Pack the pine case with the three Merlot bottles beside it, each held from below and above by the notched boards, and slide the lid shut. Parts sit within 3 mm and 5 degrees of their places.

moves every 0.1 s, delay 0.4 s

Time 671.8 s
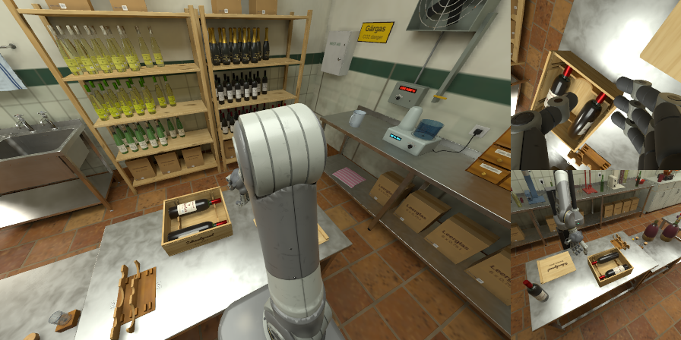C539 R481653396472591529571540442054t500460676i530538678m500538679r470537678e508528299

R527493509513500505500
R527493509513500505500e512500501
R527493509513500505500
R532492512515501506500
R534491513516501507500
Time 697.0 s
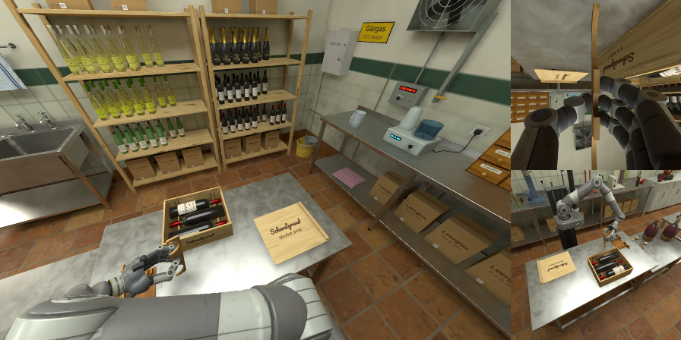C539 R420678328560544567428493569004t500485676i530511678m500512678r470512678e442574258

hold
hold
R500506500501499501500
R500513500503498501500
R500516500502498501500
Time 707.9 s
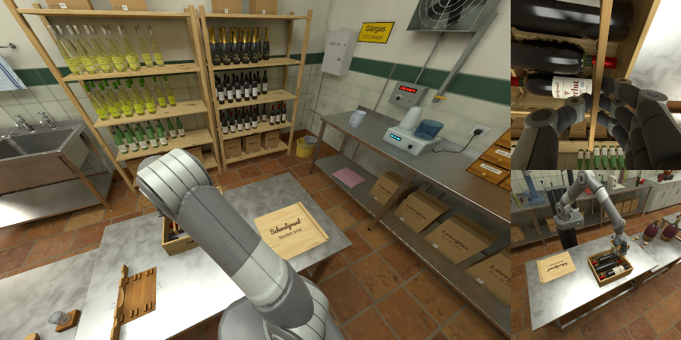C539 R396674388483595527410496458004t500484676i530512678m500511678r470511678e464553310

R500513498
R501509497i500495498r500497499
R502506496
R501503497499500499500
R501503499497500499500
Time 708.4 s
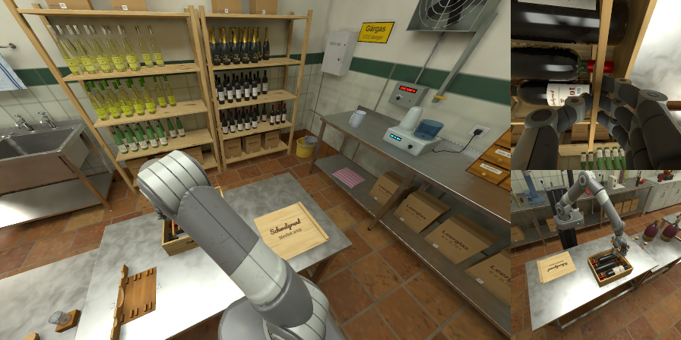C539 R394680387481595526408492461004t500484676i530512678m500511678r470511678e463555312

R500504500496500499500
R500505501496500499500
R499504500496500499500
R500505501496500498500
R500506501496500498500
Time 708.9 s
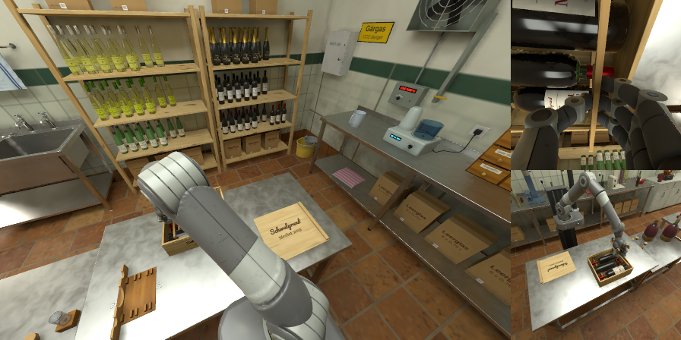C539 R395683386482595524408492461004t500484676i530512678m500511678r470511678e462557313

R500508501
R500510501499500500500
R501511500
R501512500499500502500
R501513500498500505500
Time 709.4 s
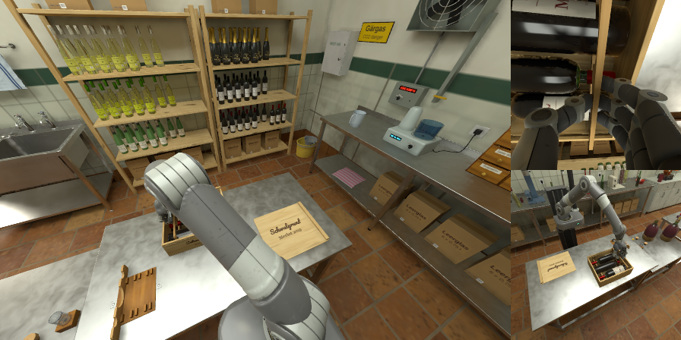C539 R394687386485597516408492462004t500484676i530511678m500511678r470511678e461561318

R502513499497500507500
R502512499497499508500
R501510500498499507500e512501515
R501506500499500504500e506501508
R500501500499500502500e503500503
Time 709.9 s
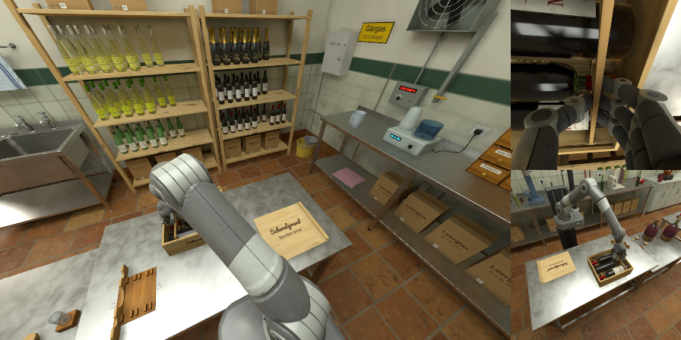C539 R394693387482597514408488463004t500484676i530511678m500511678r470511678e462564322

Re501501501
hold
Rt500506498i500497499m500496498
R500501500t500502500i500499500m500499500r500499500
Rt500499500i500501500m500501500r500501500
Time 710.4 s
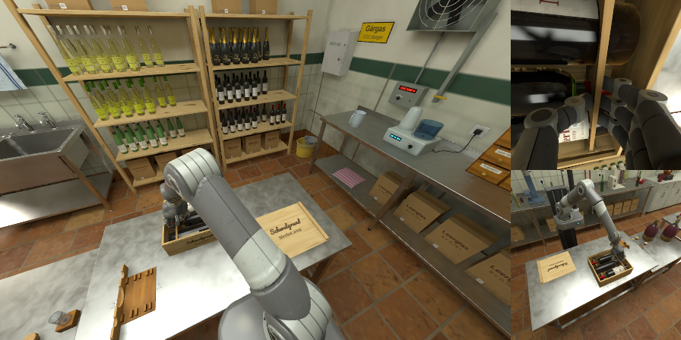C539 R395696386472595511410478462003t500485676i530511678m500511679r470512678e466564328

Rt500498500i500502500m500502500r500502500
Rt500496500i500503500m500503500r500503500
Rt500496500i500504500m500504500r500504500
Rt500492500i500507500m500507500r500507500
Rt500492500
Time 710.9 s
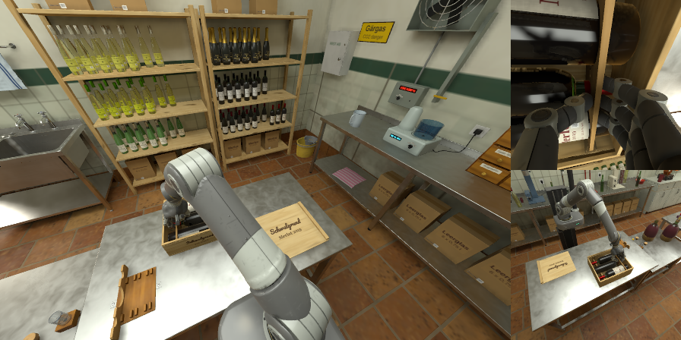C539 R395696386472595511410478462005t500484676i530512678m500512679r470513679e466564328

Rt500492500
hold
Rt500495501
hold
hold
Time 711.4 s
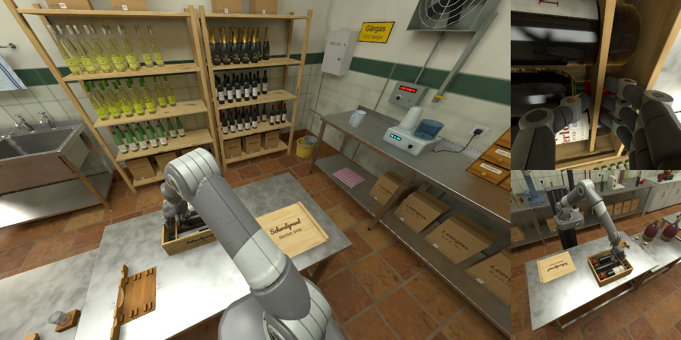C539 R395696386472595511410478463019t500477675i530520678m500520679r470520679e466564328

R500485500500501500500m500500499
R500469499499502501500
R498464496498504502500t500503500
R496469493496507503500i500501500m500501500
R492476490494512505500
R490482487492516507500
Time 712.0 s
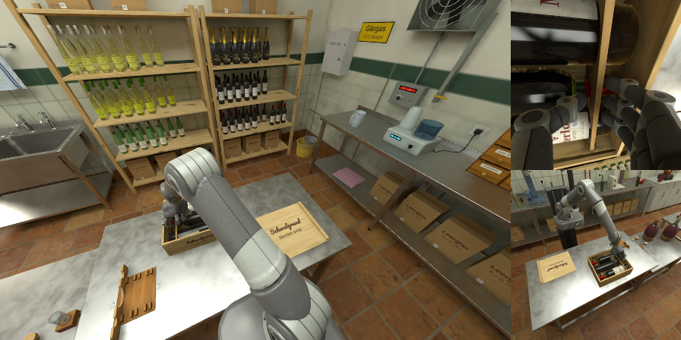C539 R395692386472595511410478464024t500473676i530520678m500520678r470521679e468560325

R489489484490519509500
R487496482489521511500
R486499482488523511500
R487499481488523511500
R488500479489523511500
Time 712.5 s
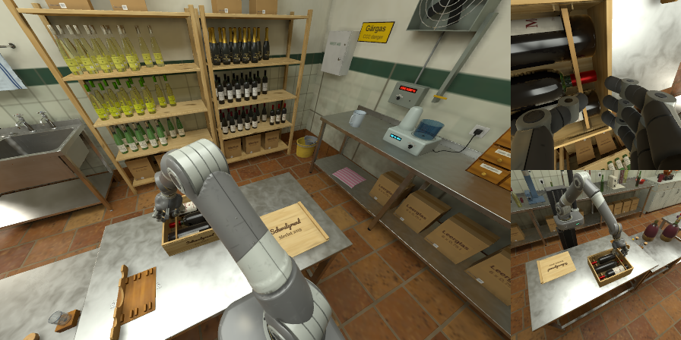C539 R391678381465593508407466487022t500476676i530521678m500521678r470521679e473553321

R489502477490524510500
R488503476490524509500
R488504474491524509500
R489506473492525508500
R491507473492526506500
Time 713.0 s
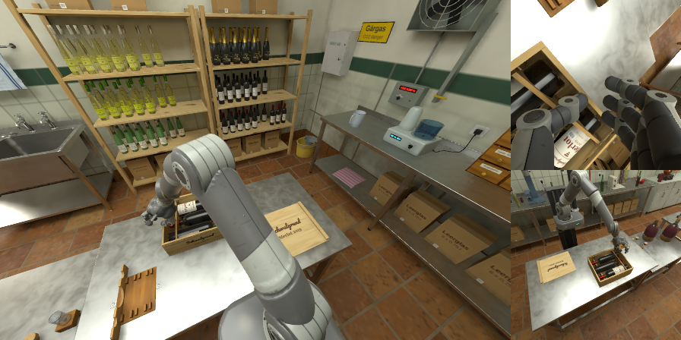C539 R383677370449586508421450536022t500476676i530521678m500521678r470521679e476550321

R490507472492526506500e506508518
R490506471492526507500
R491505471492526506500
R491505469493526505500
R491506466493526505500
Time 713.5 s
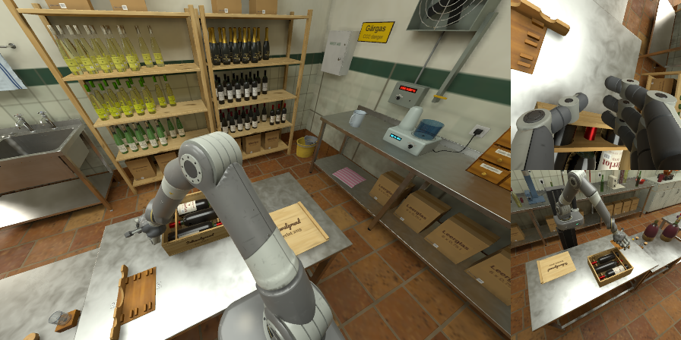C539 R377680355444580521457451576022t500476676i530521678m500521678r470521679e479551326

R492506466493526505500
R494506467493526505500
R494506465492526504500
R494506463492526504500e475509479
R495507462493526504500e475511477
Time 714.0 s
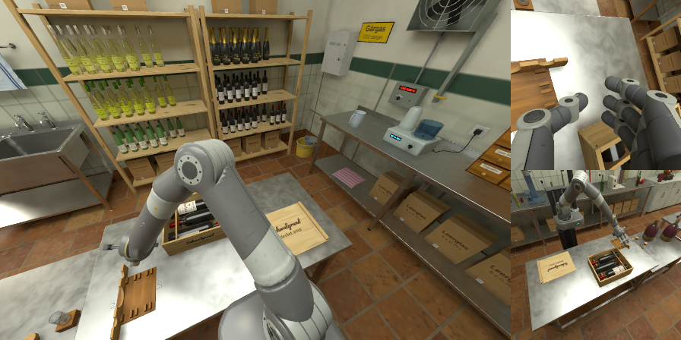C539 R373683340449578535501460592022t500476676i530521678m500521678r470521679e473555325

R496507460493526503500e474512474
R496508457493525503500
R497509455493525502500
R499510454494525502500
R499509456494522502500
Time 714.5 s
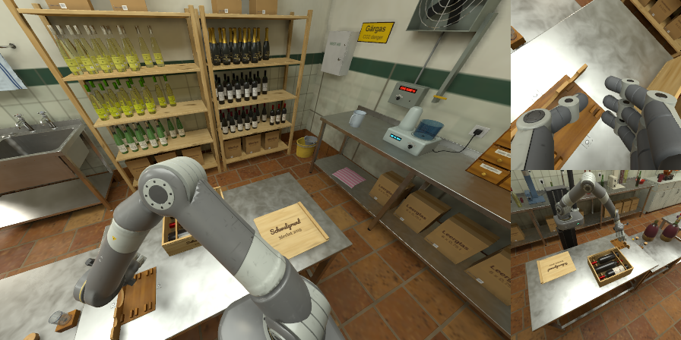C539 R370687318464581546554477581022t500476676i530521678m500521678r470521679e457561310

R500509459494520502500
R500507466495518502500e486516484
R500506472496514501500e489515490
R500504484498508500500e493509495
Re497503498
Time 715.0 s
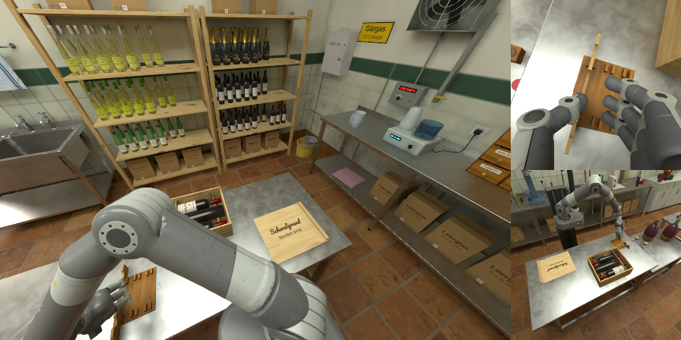C539 R369692296481585548583488554022t500476676i530521678m500521678r470521679e447567297

hold
hold
R500511501
R501522501499499501500
R501528501
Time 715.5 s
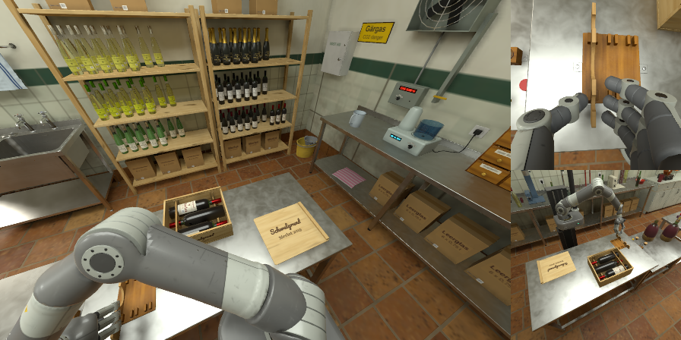C539 R369695283490588547593492535022t500476676i530521678m500521678r470521679e442572291

R501527501
R500522499
R500516499
R501508500
hold
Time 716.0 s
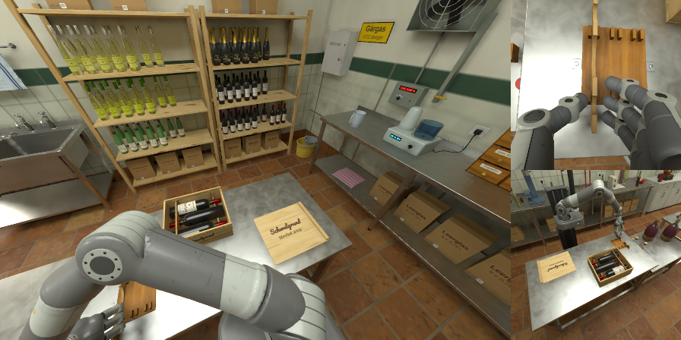C539 R369703284489588546593493536022t500476676i530521678m500521678r470521679e440577291

hold
Rt500504500i500495499m500496500r500494499
Rt500505500i500494499m500495500
Ri500494500r500494500
Rt500505500i500495500m500495500r500495500
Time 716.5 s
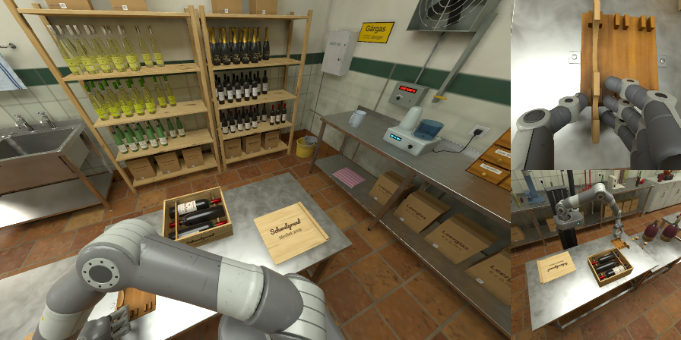C539 R369711284489588546593493536022t500476676i530521678m500521678r470521679e437581290

Rt500505500i500496500m500495500r500495500
Rt500505500i500495500m500495500r500494500
Rt500505500i500495500m500495500r500495500
Rt500501500i500499500m500499500r500499500
Rt500503499i500499499m500498499r500499499
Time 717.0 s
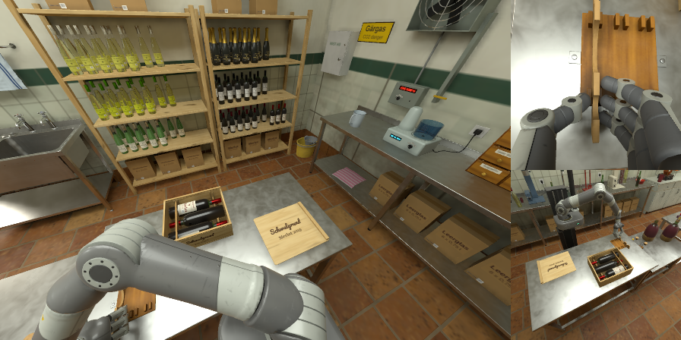C539 R369711284489588546593493536012t500481676i530515678m500516678r470514678e437581291

Rt500506497i500498498m500497498r500497498
Rt500508496i500496498m500496498r500495498
hold
Rm500495498r500495498
Ri500495498
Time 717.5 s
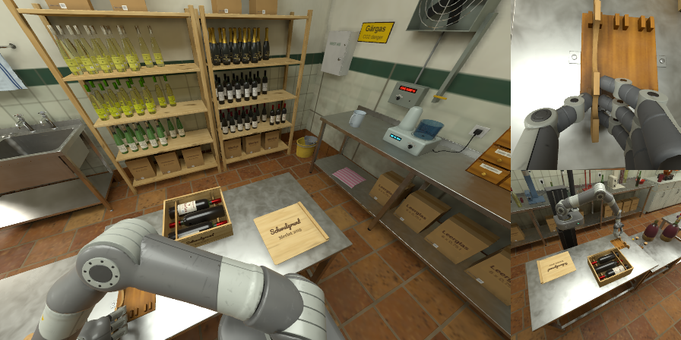C539 R369710284489588546593493536006t500484676i530513678m500513679r470512679e437581291

hold
R499497500
R499484500
R500470501500499500500
R501463503500497502500
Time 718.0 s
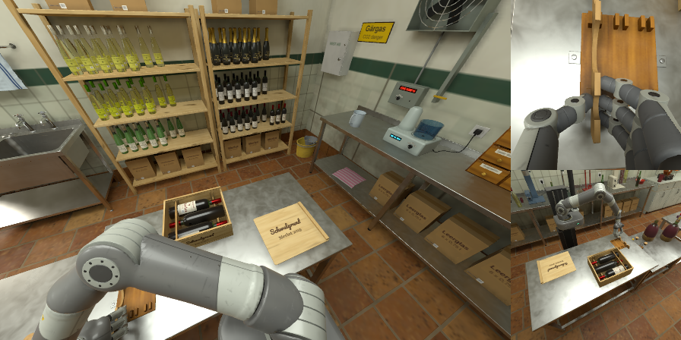C539 R370711284489588546593493536005t500485675i530513678m500513678r470511678e437581291

R501462506501494505500
R502463511501490508500e525466512
R502466515502486510500
R503472519502483512500
R503477519502482513500e532468508
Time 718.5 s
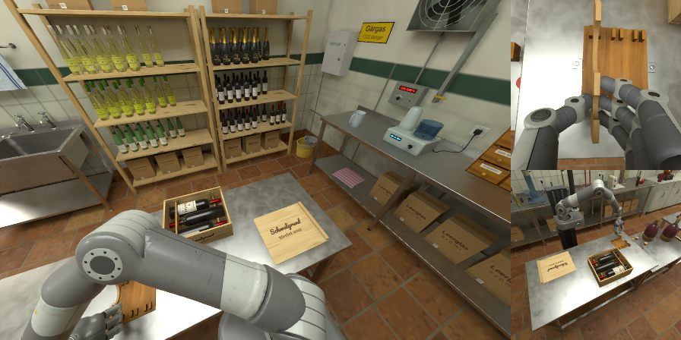C539 R369700284486588546592495538004t500485675i530512678m500512678r470511678e442573292

R503481519502481512500e530473508
R502483518502481509500e527480514
R502484519503480508500
R501484520504477506500
R501484520505474504500
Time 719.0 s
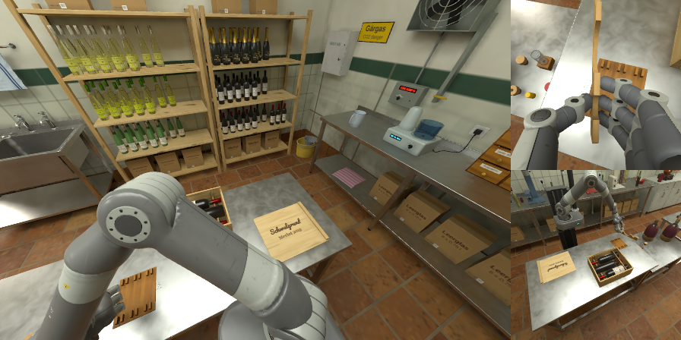C539 R370681293454580539575512565004t500485675i530512678m500512678r470511678e461551299

R500484521507472502500
R500486521508471499500
R499486521509472498500
R499486521509472498500
R499487522509473495500
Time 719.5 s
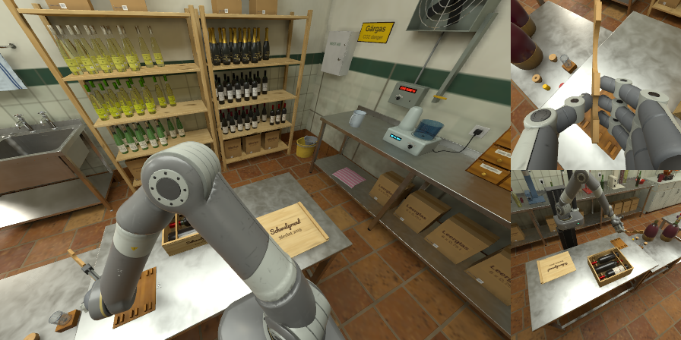C539 R370672304433571519539512591004t500485675i530512678m500512678r470511678e476545312

R498488521509475492500
R496489519511478488500
R496491519512480485500
R497491518513482482500e478499472
R498492518514485481500e476504475
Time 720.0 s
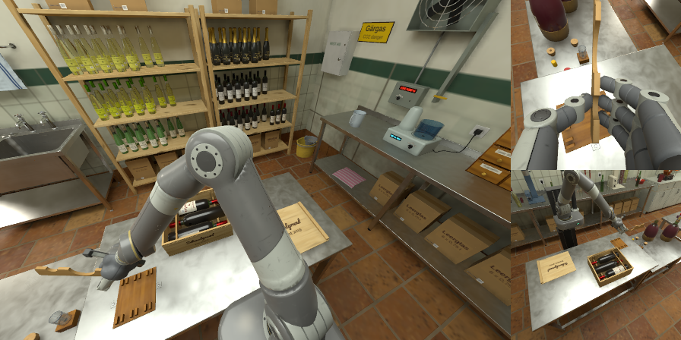C539 R370666313433574497492496600004t500485675i530512678m500512678r470511678e485544319

R497492517515486480500
R497493517516485480500
R497494516517486479500
R497496515518489479500
R497498513519491480500
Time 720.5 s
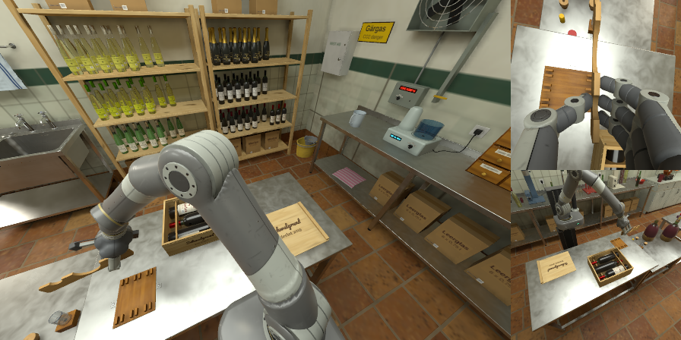C539 R370661324460591495453483587004t500485675i530512678m500512678r470511678e477542307

R498500512521493480500
R498501511522494480500
R498501510523495480500
R499502511523496480500
R499503511523496480500
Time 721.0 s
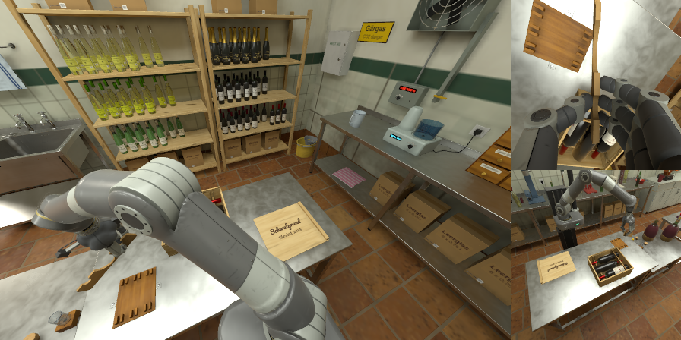C539 R370659334496598521427483566004t500485675i530512678m500512678r470511678e461551298

R499504510522496481500
R500504509520496482500
R500503508518496484500
R500503507515497487500
R500502504509498492500
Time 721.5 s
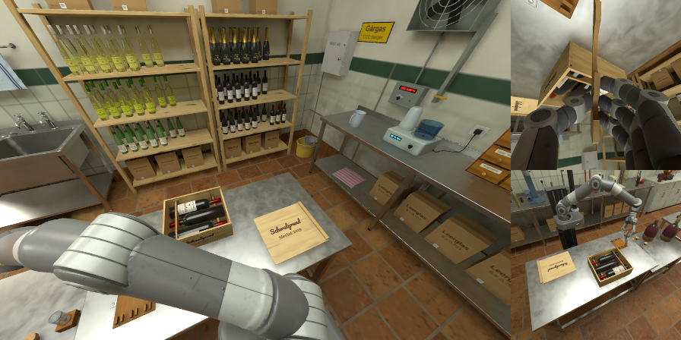C539 R371658342527576559416488553004t500485675i530512678m500512678r470511678e443569283

hold
hold
R501501500
hold
R501506500500498500500
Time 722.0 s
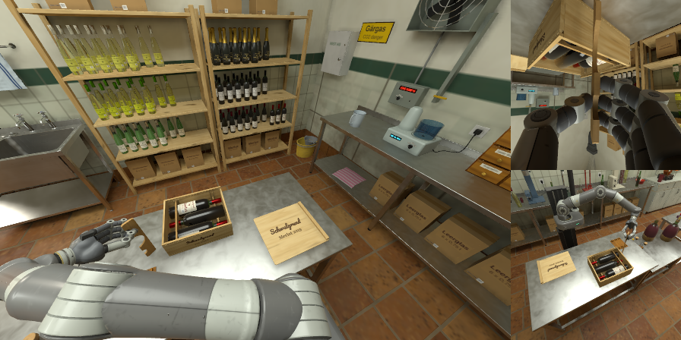C539 R372658347539547579411497546004t500485675i530512678m500512678r470511678e434587274

R503511500500497500500
R503514500500498500500
R501515500
R500513500
R500508500
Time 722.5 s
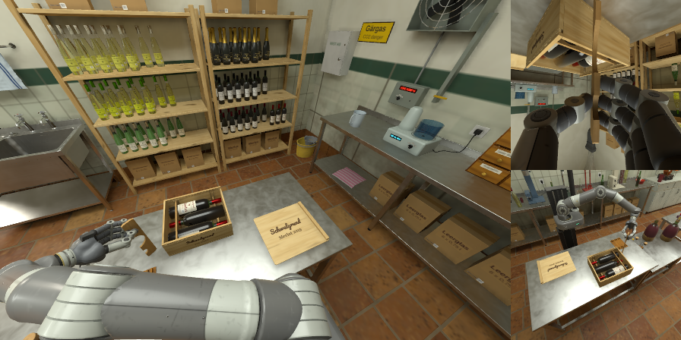C539 R372660347538547580411497545004t500485675i530512678m500512678r470511678e434587273

R501503500
R501502500
hold
hold
Rt500506498i500496499m500497499
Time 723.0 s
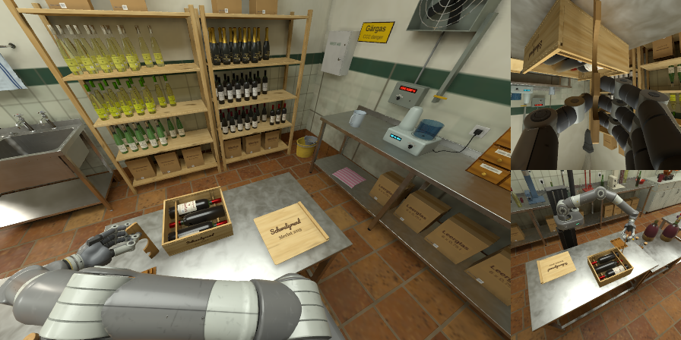C539 R372666347537546581410496543004t500485675i530512678m500512678r470511678e433589273

Rt500502500i500498500m500499500r500498500
Rt500499500i500501500m500501500r500501500
Rt500498500i500502500m500502500r500502500
Rt500497500i500503500m500503500r500503500
Rt500496500i500504500m500504500r500504500
Rt500493500i500507500m500508500r500509500
Rt500495500
Ri500505500
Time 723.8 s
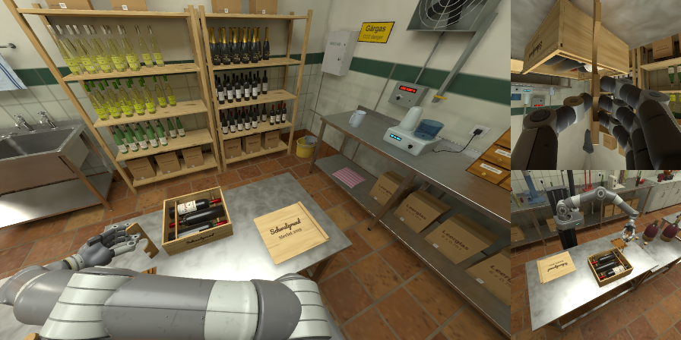C539 R372667347537547581410497543008t500482676i530514678m500514678r470513678e433589273

hold
Rt500499500m500501500
hold
hold
R501498502491501505500
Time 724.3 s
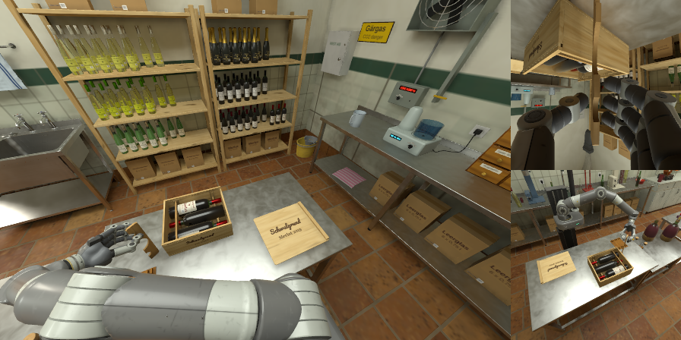C539 R372667347537547581410497543021t500477676i530521678m500521678r470521678e433589273

R501496504482502510500
R502494506477502514500
R502496505474501515500
R502496505473501516500
R503497505473501517500
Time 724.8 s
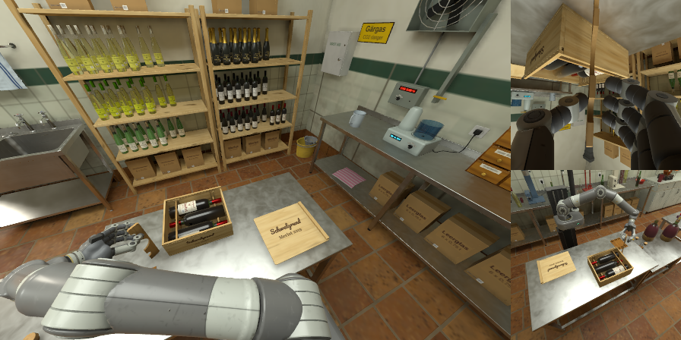C539 R372666348534559573411496545023t500476676i530522678m500522678r470522678e436582278

R503497505472500517500
R503497506472500517500
R504499506472500517500
R504500506472500517500
R504500507472500517500
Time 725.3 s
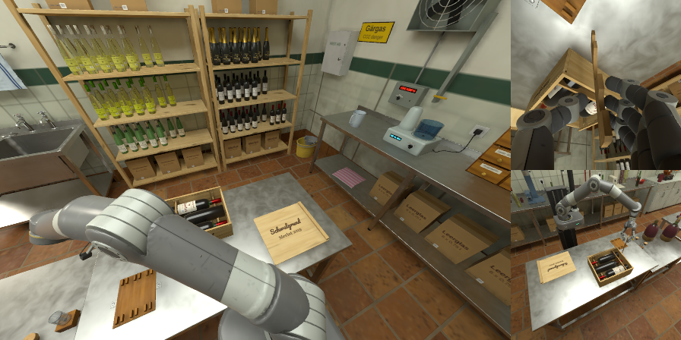C539 R373666349515591539413493549023t500476676i530522678m500522678r470522678e448565295

R504501507472500517500
R503502507472500517500
R503503506472500517500
R504504506472500517500
R504504506472501517500
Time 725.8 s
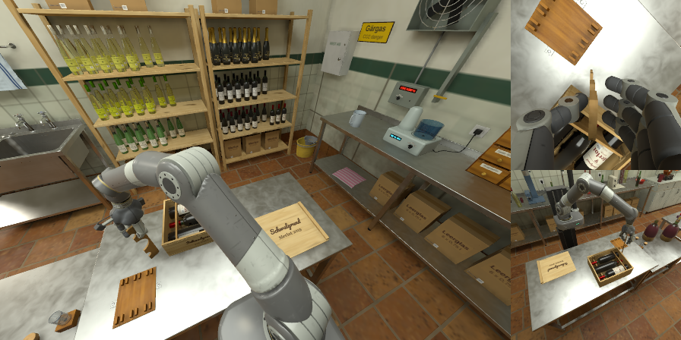C539 R374666351485598488415493553023t500476676i530522678m500522678r470522678e466558321

R503505505472501517500
R502505504472500517500
R502506504472500517500
R503506504473500517500
R503506503476500514500
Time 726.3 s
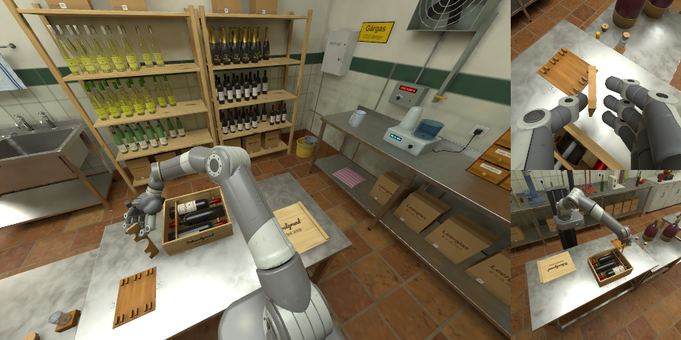C539 R375667353457571444418495556023t500476676i530522678m500522678r470522678e482572348

R502505502482500511500
R500503500490501506500
R500501499496501502500
hold
hold
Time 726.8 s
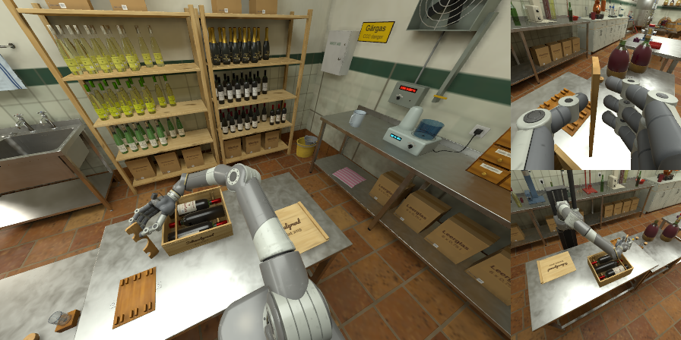C539 R376668354444524421418499558023t500476676i530522678m500522678r470522678e490603364

hold
hold
hold
hold
Rt500504500i500496500m500496500r500495500
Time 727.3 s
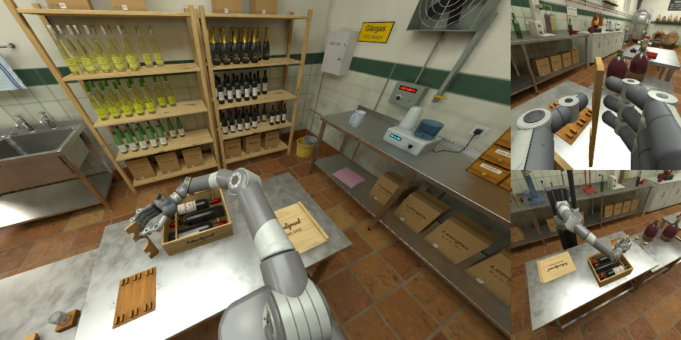C539 R376668354442517420419499559023t500476676i530522678m500522678r470522678e491610366

Rt500505500i500495500m500495500r500494500
Rt500505500
Rt500505500i500495500m500495500r500494500
Rt500505500i500495500m500495500r500494500
Rt500505500i500495500m500495500r500494500
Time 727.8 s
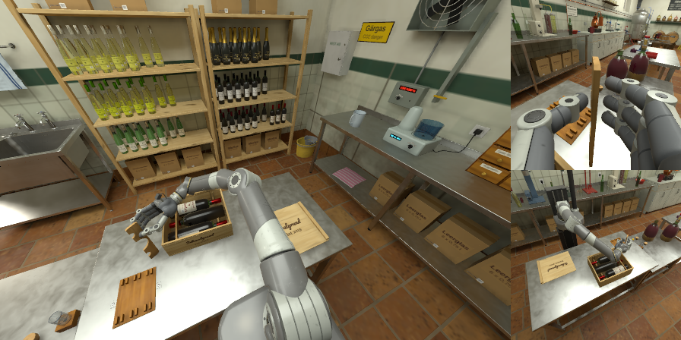C539 R376668354442518420419499559020t500477676i530520678m500520678r470520678e491610366

Rt500505500i500495500m500495500r500494500
Rt500500499i500495500m500495500r500499499
Rt500502499i500499500m500499500r500498499
Rt500505498i500499499m500499499r500497498
Rt500509497i500499499m500499499r500495499
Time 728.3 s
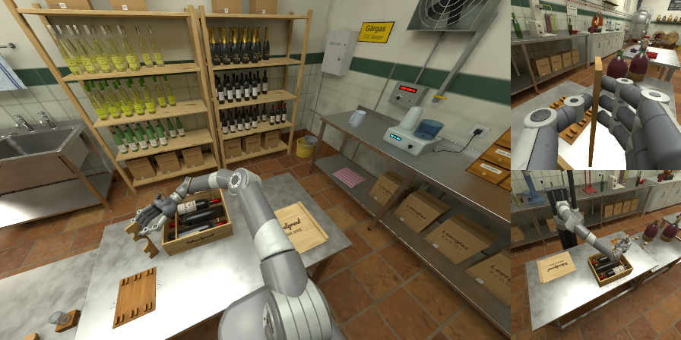C539 R376668354442518420419499559006t500484676i530513678m500513678r470512679e491610366

Rt500510496i500497498m500497498r500494498
Rt500509497
Rt500508497i500496498m500496498
hold
hold
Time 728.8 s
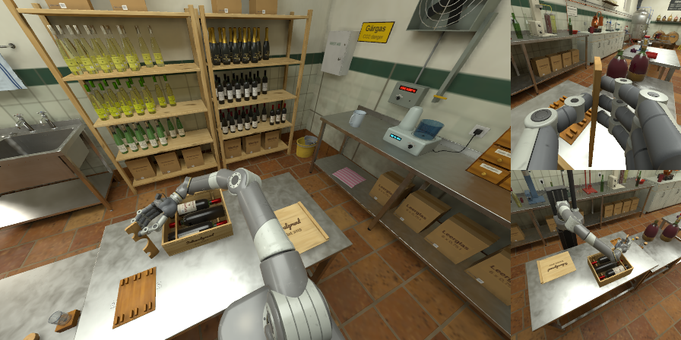C539 R376668354442518420419499559004t500485676i530512678m500512678r470511679e491610366

R501486502504499502500
R503473503508498504500
R505470505512497505500
R506474506516496506500
R507477508520495508500
R509479509523494510500
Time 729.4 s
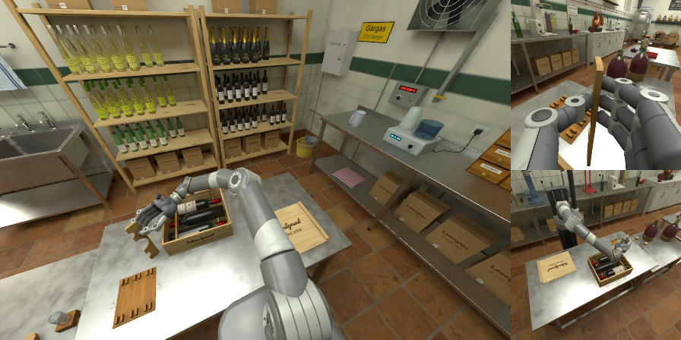C539 R376666355442519420419497558004t500485676i530512678m500512678r470511679e492608366

R512482510525494509500
R514485511525494507500
R517487513526494504500
R521489514526494502500
R526493515526494500500
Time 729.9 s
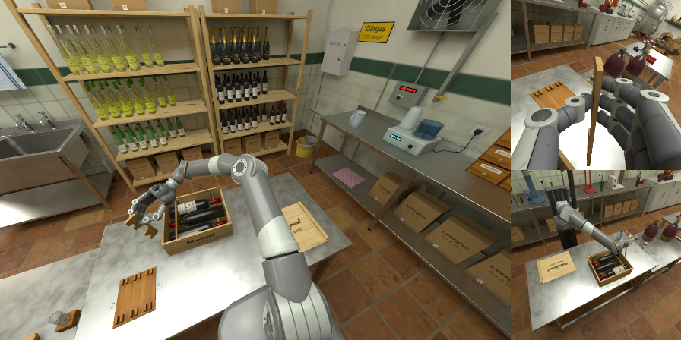C539 R380653359445537425417467545004t500485676i530513678m500512678r470511679e497591363

R529498515526495497500
R532502515526496494500
R534506514526496493500
R537511514525495492500
R540516515524496491500
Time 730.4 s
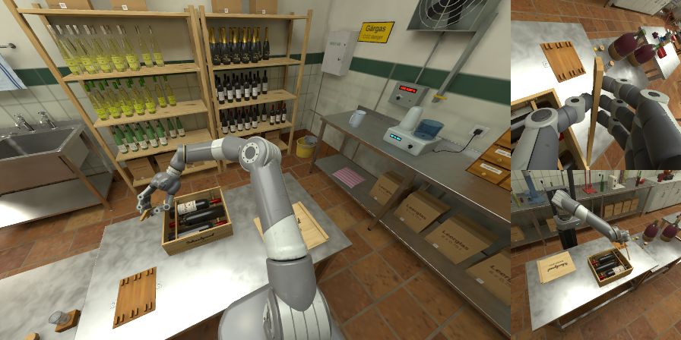C539 R390647367449566445417446513004t500485676i530513678m500512678r470511679e506570355

R541520515522497491500
R544523515521497491500
R546526515519497491500
R547528515517497491500
R545529514515498492500
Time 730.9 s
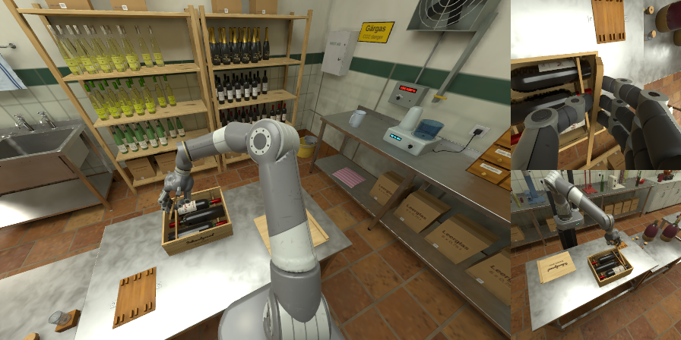C539 R413654377463592484410461480004t500485676i530513678m500512678r470511679e513547337

R542528513513498494500
R537525511511498495500
R530520509509499495500
R517512504505500497500
R505504501
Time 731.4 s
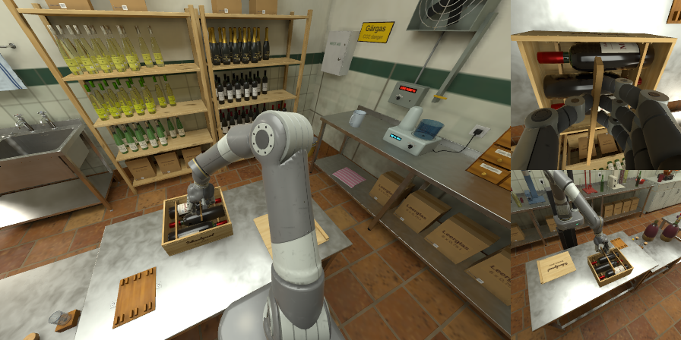C539 R438669386477596513408483465004t500485676i530513678m500512678r470511679e514540327

hold
hold
hold
hold
R500505498502499499500
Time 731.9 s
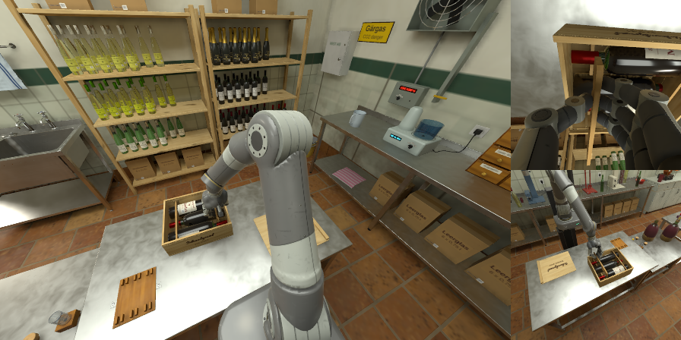C539 R449676389482595523408491462004t500485676i530513678m500512678r470511679e512539326

R500510497
R500514497501499499500
R501516498
R501513498
R501507497
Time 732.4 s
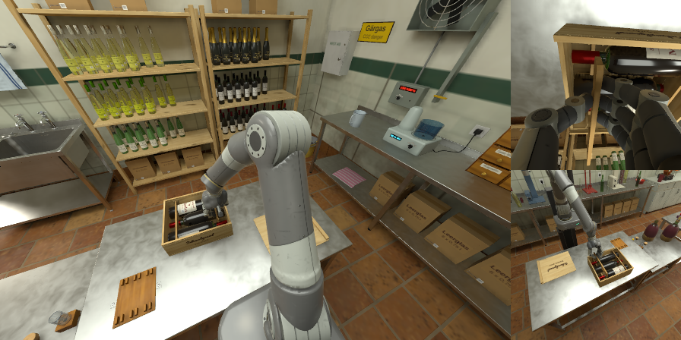C539 R449677389482595524408493462004t500485676i530513678m500512678r470511679e510539325

R501503497
R502502497499500500500
R501502499498500499500
R500502501497500499500
R499502501496500499500
